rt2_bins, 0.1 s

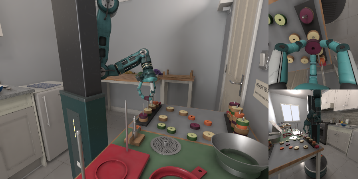R 191 -181 986, 0 0 -100, 53 84 0, 39, tips 0 -29 152, 24 14 151, -24 14 152. Base. Camera -469 -625 1231, 75 62 -25, 64 -77 -2

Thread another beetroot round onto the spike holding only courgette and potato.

0 128 128 122 128 128 128 213 128 128 128 128 128 128 127 127 128 128 128 128
